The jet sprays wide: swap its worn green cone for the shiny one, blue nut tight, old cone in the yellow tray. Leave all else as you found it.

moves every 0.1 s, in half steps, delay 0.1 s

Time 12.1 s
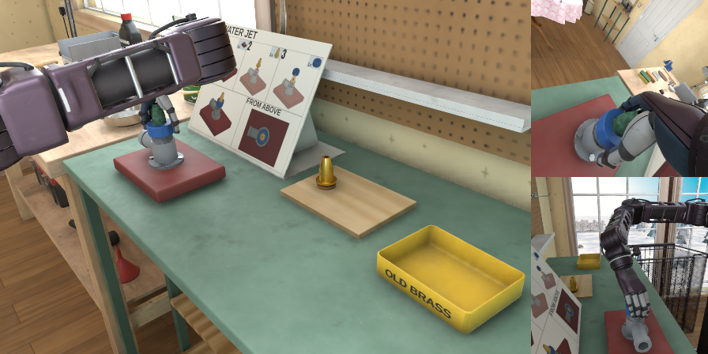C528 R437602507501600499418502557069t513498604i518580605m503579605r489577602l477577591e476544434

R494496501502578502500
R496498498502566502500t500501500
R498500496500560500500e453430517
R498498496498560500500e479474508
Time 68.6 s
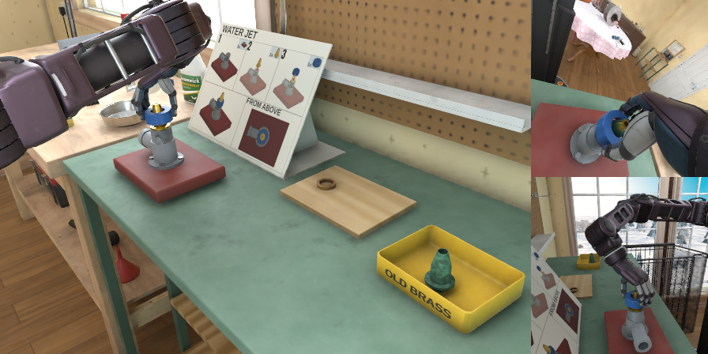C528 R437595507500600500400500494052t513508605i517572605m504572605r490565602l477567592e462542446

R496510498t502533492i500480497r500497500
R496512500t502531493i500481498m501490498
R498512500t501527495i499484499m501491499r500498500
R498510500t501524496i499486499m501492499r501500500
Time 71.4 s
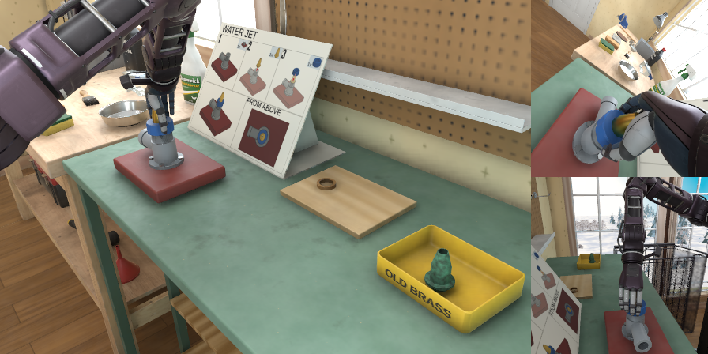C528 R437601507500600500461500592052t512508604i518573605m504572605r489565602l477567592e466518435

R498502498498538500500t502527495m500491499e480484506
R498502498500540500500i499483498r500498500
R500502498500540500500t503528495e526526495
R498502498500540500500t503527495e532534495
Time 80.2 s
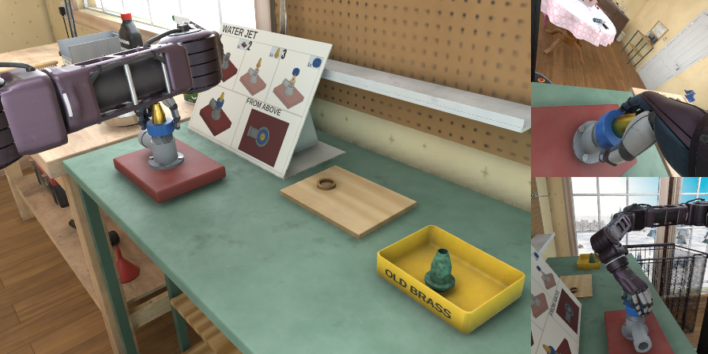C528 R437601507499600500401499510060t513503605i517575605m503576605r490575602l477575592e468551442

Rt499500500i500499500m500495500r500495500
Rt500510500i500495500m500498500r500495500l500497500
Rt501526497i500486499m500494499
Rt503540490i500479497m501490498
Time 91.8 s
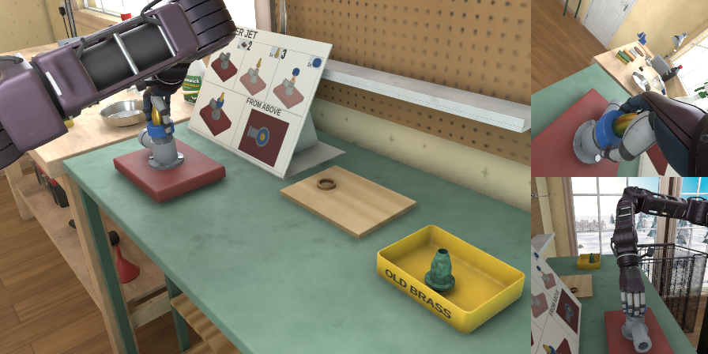C528 R437602507500600501443500582053t513506605i518572605m503572605r490565602l477567592e475533433

R498500500500550500500t503532494i499482498m501490498r500498500e415402530
R498498498498546500500t504540490i499479497m501489498r500497499e434434523
R498498498498542500500t504538490
R498500500500542500500t504537491m500488498e518518496
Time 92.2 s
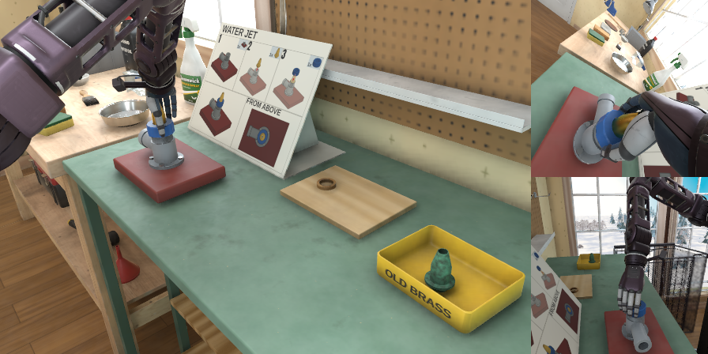C528 R437602507500600500475500597052t512507605i517572605m503571605r489565602l477567592e462515437

R498498500502542500500t503534492i500480498m500489498r501497500e531534493
R498500500500552502500t503530494i500483498m500491499e532544497
R498500500500580500500t501524496i500485499m501492499r500498500e519556512
R498500500500610500500t501520497i499487499m501493499r500499500
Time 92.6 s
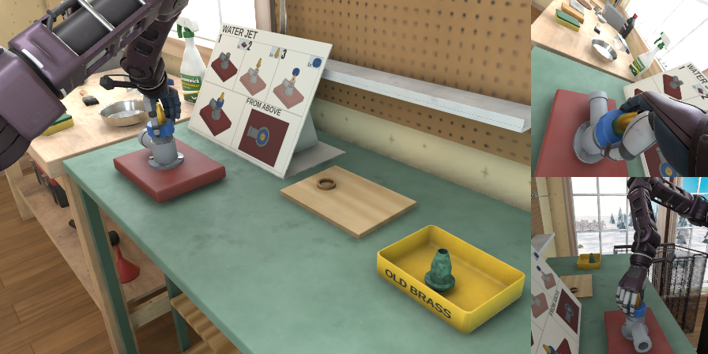C528 R437602507500600500504500600052t513508605i518572605m503571605r490565602l477567592e465520436

R498500500500626500500t500517498i499489499e457538552
R496500500500632500500t500516498m500494499e426516562
R498500500500632500500t500518498i499488499e398494564
R498500498500630498500t501524497i499486499m500493499e387490559
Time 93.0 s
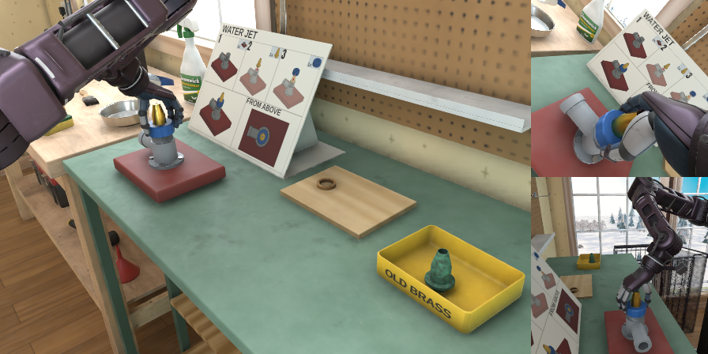C528 R437602507499600500573500568053t513506604i518572605m503571605r489564602l477567592e459527445

R498500498498624498500t502533494i499482498m500491499e382492550
R498500498498602500500t501522497i499488499m500494499e393496537
R498498500500562500500t500505500i500497500m500499500
R498498498502516500500t500498500i500501500m500502500r500502500l500502500
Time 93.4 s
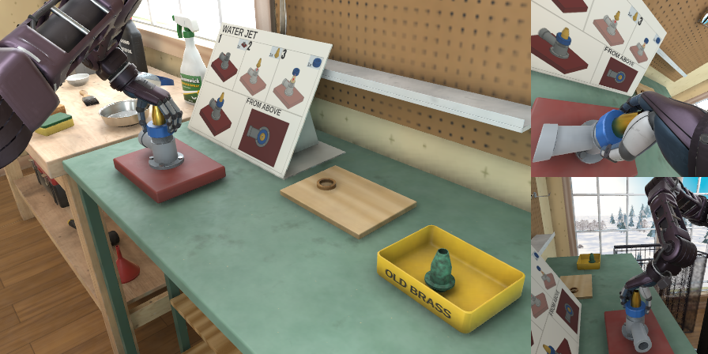C528 R437602507500600500600500494052t513507604i517572605m503571605r489564602l477567592e438525455

R500498498500464500500t500496500i500503500m500503500r500504500l500504500e529492489
R498498498500424500500t500494500i500506500m500506500r500508500l500507500e568492475
R500498500500394500500r500512500l500508499
R498500498500376500500t500498500i500503500m500503500l501506499e600492452
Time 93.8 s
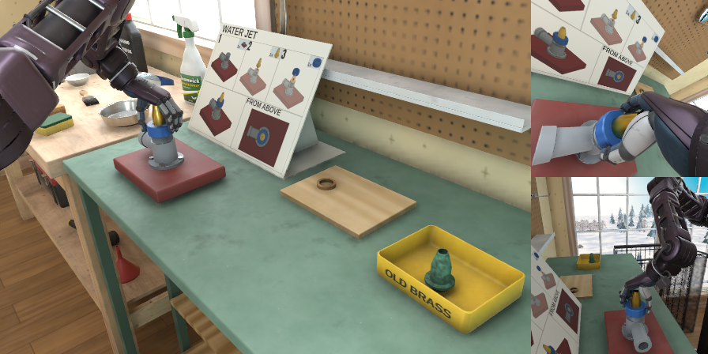C528 R437602507500600500600500507060t513502604i518575605m503575605r489569602l476572592e441524453

R496500496500368500500e621518440
R496500496500370502500t500501500i500499500l500502499e626540433
R500498500502370502500
R500498500502374500500
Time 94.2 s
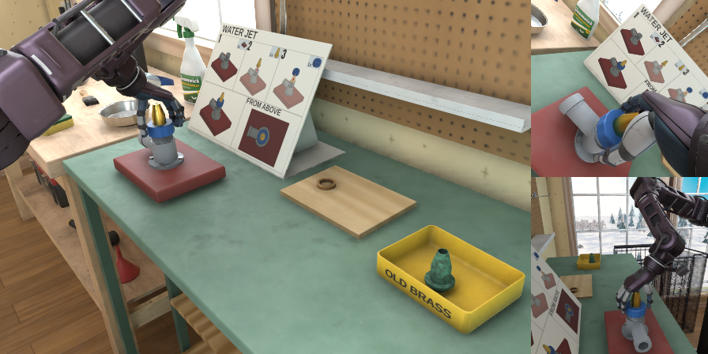C528 R436602507500600499561501579065t513500604i518578605m503578605r489578602l477578591e462526443

R498500498502386500500e548502453
R498500498500400500500
R498498500500416502500
R500496502502426502500
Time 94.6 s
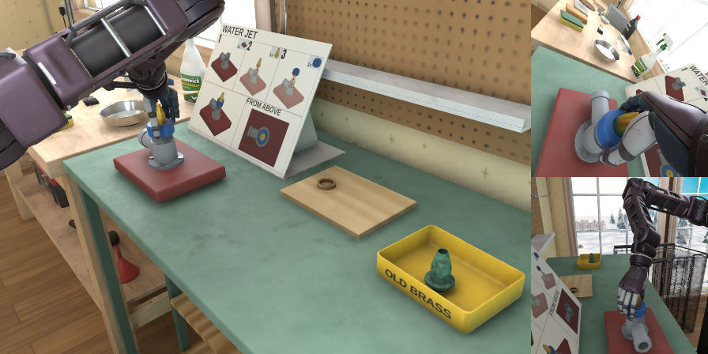C528 R436602507501600499489501599064t513501604i518577605m503578605r489578602l477576591e472528434

R500498502502430502500
R500498502502426500500
R498500500500414500500
R498500500500398500500e488580525
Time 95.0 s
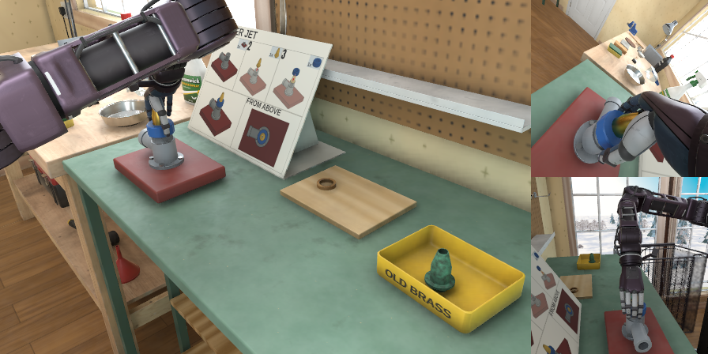C528 R437602507500600500443500582064t513501604i518577605m503578605r489578602l477576591e477537432

R496500500500390500500
R494498501502396500500
R494498499500412500500t500505500i500494500m500495500r500495500l500495500
R496500498500436500500l500495500e448510545
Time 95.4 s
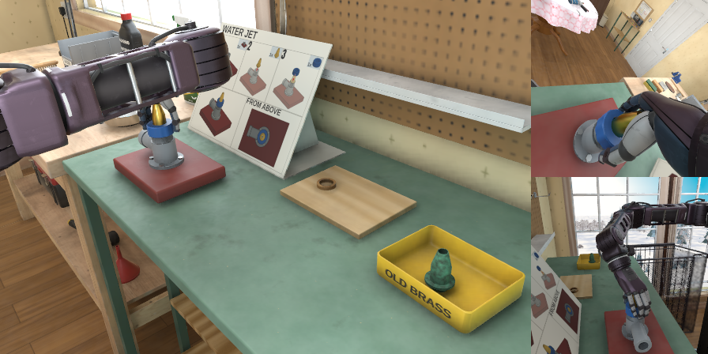C528 R437602507500600500404500528064t513501604i518577605m503578605r489578602l477576591e472550439

R498500498500460498500t500505500i500494500m500495500r500495500l499497500
Rt500502500i500499500m500495500r500495500l499501499
R498498498500494498500t500501500m500498500r500494500l499501498
Rt500515500i500492500m500497500l499500498
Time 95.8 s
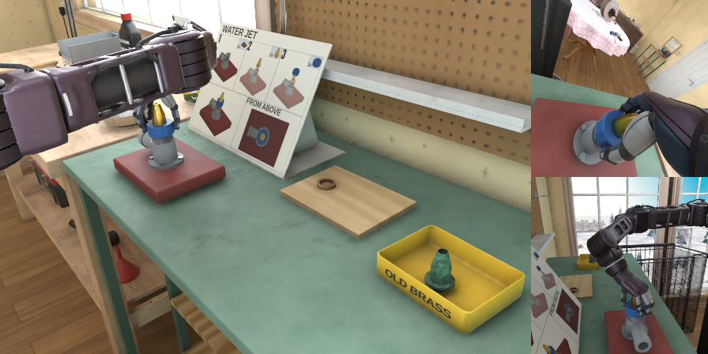C528 R436602507500600500400500497056t513504604i517573605m503572605r489572602l478568593e464552445

Rt501531495i500483499m501494499
R498500498500504500500t503542489i500477497m501489498
R498500500500530500500t503540489i500477497l500501500
R498500500500562498500t503540488i499474495m500487497r500498500l500499500e552482455
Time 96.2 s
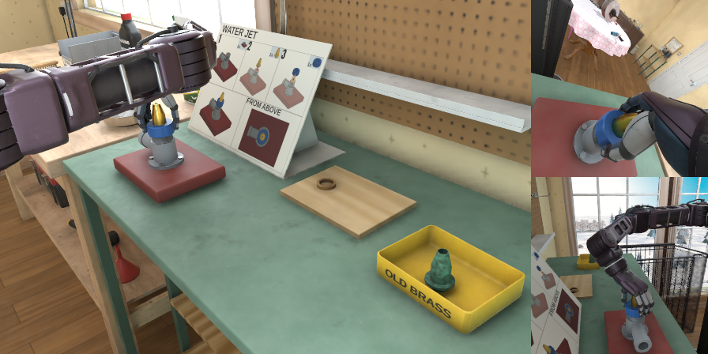C528 R437602507500600500400500498052t513508605i518572605m503572605r489568602l477568592e465552445

R498500498500592498500
R498500498502608500500t504539488r500498500e558446438
R498500500502610500500t504538489i499475496m500487498
R498498500502600502500t503535490i499476496m501488498
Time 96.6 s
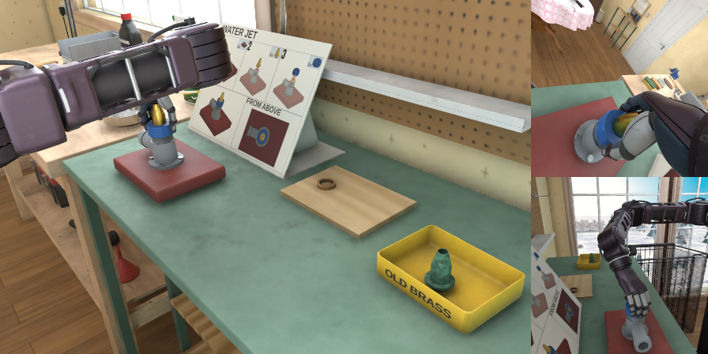C528 R437602507501600500413501549051t513508605i518572605m503572605r489566602l477567592e475546435

R496500500500584502500t503533492i499478497e480400496
R496500500500574502500t502529494i499481498m501490499
R498498500500564500500i499481498e436398522
R498500498498558500500t503528495e453440517
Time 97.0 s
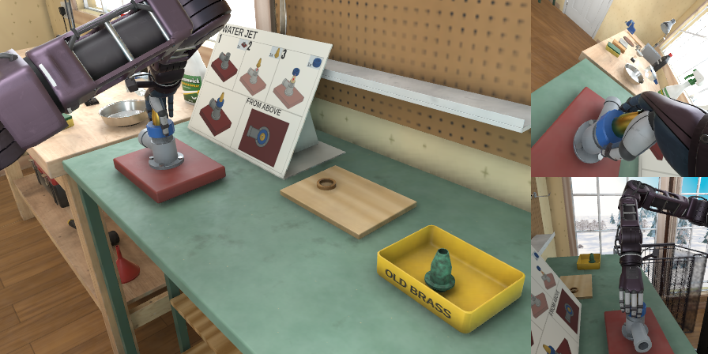C528 R437602507500600500456500590052t513508605i518572605m504572605r489566602l477567592e472527433

R498500498498556500500e490492505
R498500500500570500500t503530494i499480498e520538500
R498500500502592500500t504533492i499478497m500489498r500495499e513552513
R498500500502604500500t504537490i499476496m500487498
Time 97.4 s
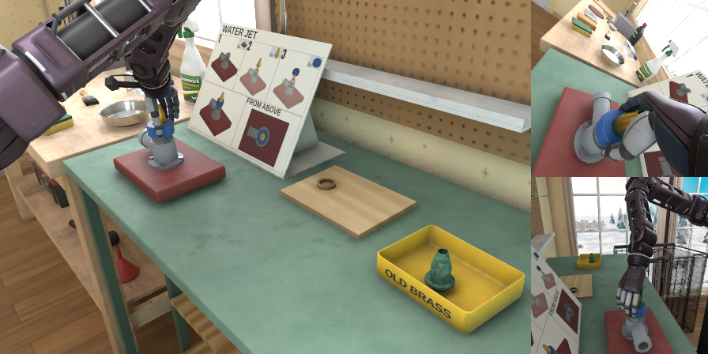C528 R437602507500600499494501600052t512508605i518572605m504572605r489566602l477567592e468522435

R498498500500600500500t504539489i499474496
R498498500500584500500t503540488r501500500
R498498500500566500500r501501500e459500534
R498498500500554500500
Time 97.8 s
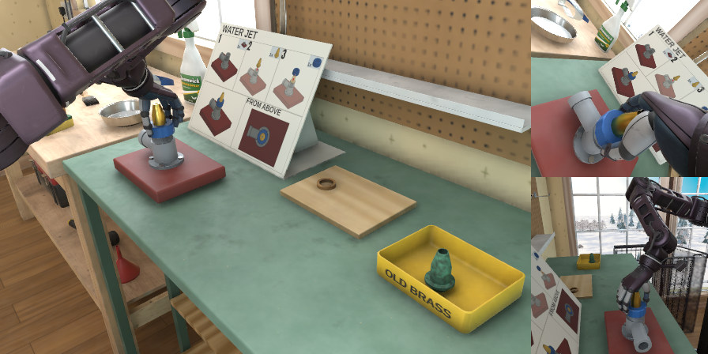C528 R437602507500600500555500584051t514508605i518572605m503571605r489563602l477567592e464527441

R498498500498548500500t503537490i499477496m500489498r500498500e458490526
R498500500498548500500t503535491i499478496r500496500
R498500500500548498500t504533492i499479497m500490498r500497500e460498524
R498500500500548500500t504531493i498480497r500501500e456492522
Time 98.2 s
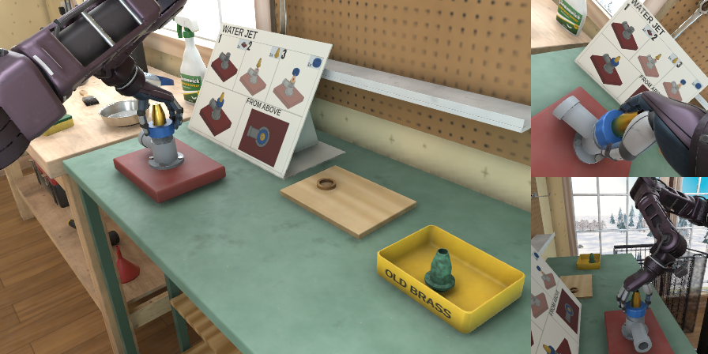C528 R437602507500600500579500561051t513508605i518572605m503571605r490564602l477567592e457526446

R498498500500546500500t504530494i498481498e452486521
R498498498500546500500t504529495i499482498m500491499
R500498498500546500500r500498500
R500498498500548500500t506529495r500496499e466508517
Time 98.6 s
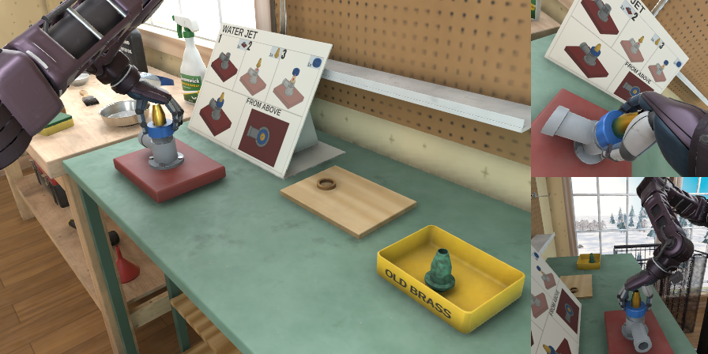C528 R437602507500600501594500534052t511507604i518572605m503571605r489565602l477567592e449525450

R500498498500548500500t508530494e454498519
R498498498500548500500t510534492i497481497m500490498r500498500e445492517
R498498498500548500500t512537491i497480497m500489498e443494518
R498498498500542500500t514538490i496479496r501497500e449498515
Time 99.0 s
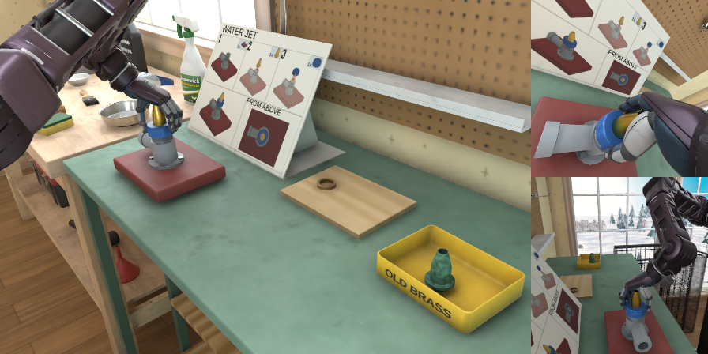C528 R437602507500600501600500504051t507507604i520570605m504571605r489565602l477567592e441525454

R498498498500496500500t517537491r501495499e502500500
Rt519537490e523502494
hold
Rt516537490r500498500
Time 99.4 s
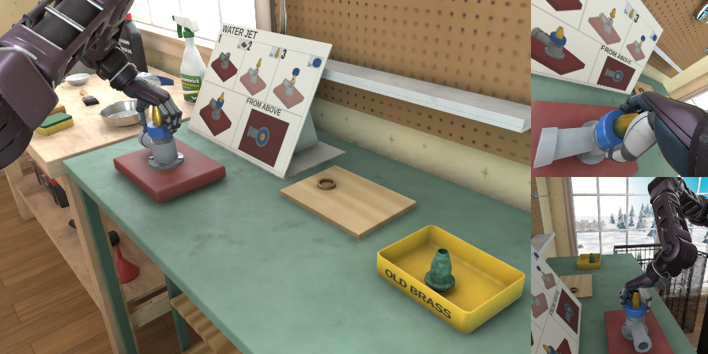C528 R437602507500600501600500499051t508508604i519571605m503571605r489564602l477567592e439525454

hold
Rt513532493i497481497m500490498r500499500
R500498500t507514499i498492499m500496499r500499500
R500498500500502500500t500499500i500501500m500501500r501500500l500501500
Rt500497500i500503500m500503500r500503500l500503500
R500498500498504500500t501496500i500505500m500505500r500505500l500504500
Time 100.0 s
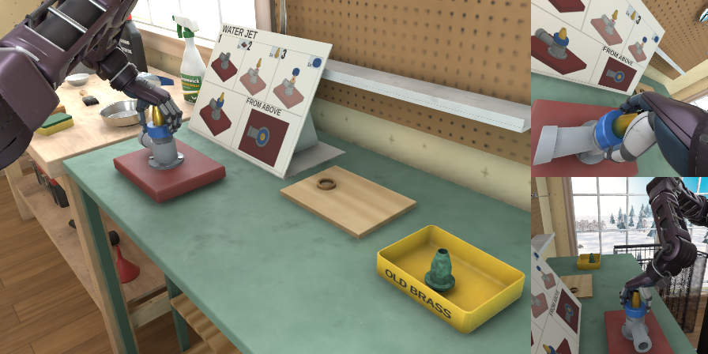C528 R437602507500600501600500499053t508506604i519572605m503572605r489565602l477567592e439525454

R498490498t503486499i500513500m500513500r500517500l500515497
R498480498t504484498i499511500m500512500r500516499l500516496
R498460498500498500500t503490499m500508500r500513499e497470488
R498444498500492500500t502499501i499502500r500507500e496458482
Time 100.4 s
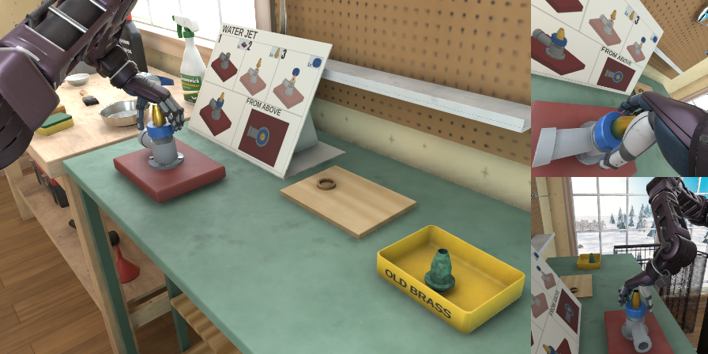C528 R437600507500600500600500498078t511493604i519584605m503583606r489579603l476582589e439524454

R498418498500476500500r500504500e511442469
R496394496500458500500e526432455
R487384487500444500500e526416441
R469390475500436500500t500501500e522416434
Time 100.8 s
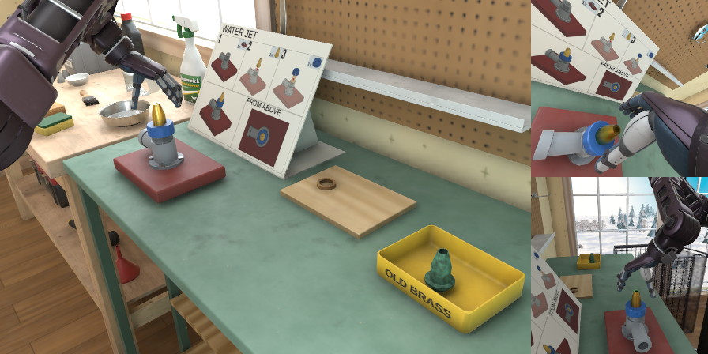C528 R437586507500600500599500513081t513492604i518586605m503586606r489586602l477584588e441514448

R446412459500436500500
R426438447500438500500
R424464445500448500500
R433478452500460500500
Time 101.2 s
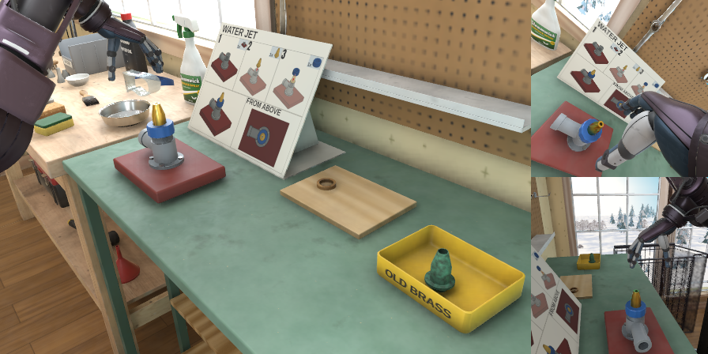C528 R428568501500600500585500552080t513493604i518586605m503586606r489586602l477584588e444500436

R450490465500476500500
R465494475498486500500
R479498486
hold
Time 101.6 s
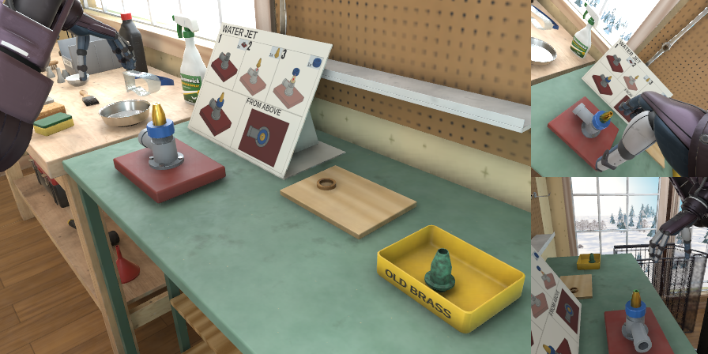C528 R418565493501600501573499568080t512493604i518586605m503586606r489586602l477584588e444495432

hold
hold
hold
hold
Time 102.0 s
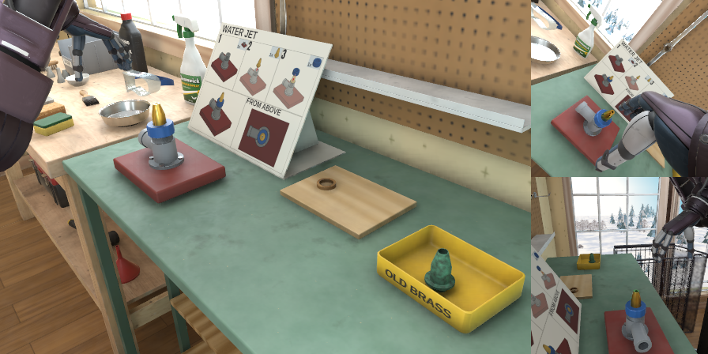C528 R417565492500600500572500569080t512493604i518586605m503586606r489586602l477584588e444495432

R498500500
hold
hold
R498500500
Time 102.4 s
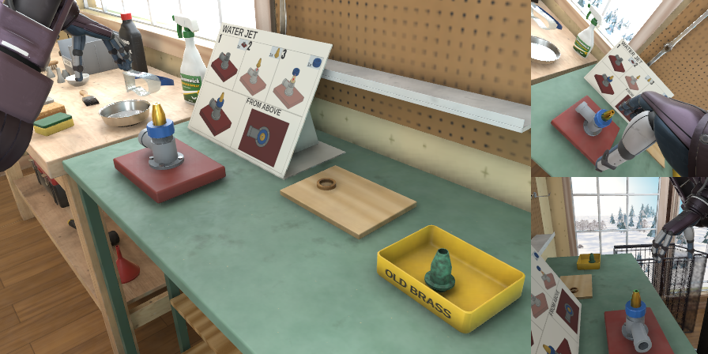C528 R417565492500600500572500569080t512493604i518586605m503586606r489586602l477584588e444495432

hold
hold
hold
hold
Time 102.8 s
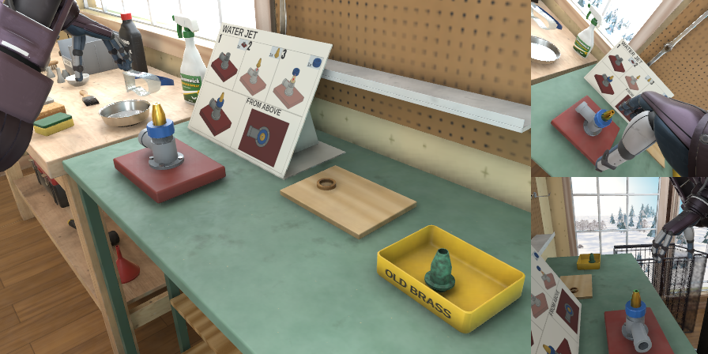C528 R417565492500600500572500569080t512493604i518586605m503586606r489586602l477584588e444495432

done
